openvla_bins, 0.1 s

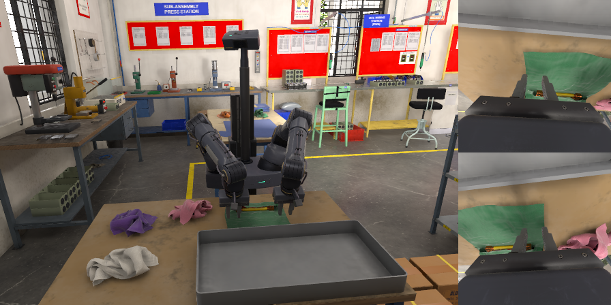R 17 245 1167, -1 79 62, -100 4 -7, 30. L 223 236 1179, -1 79 62, -100 4 -7, 30. Base. Camera 665, -3 -95 -32

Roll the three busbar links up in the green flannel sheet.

128 129 125 124 128 128 70 129 129 124 124 128 128 70 128 128 128
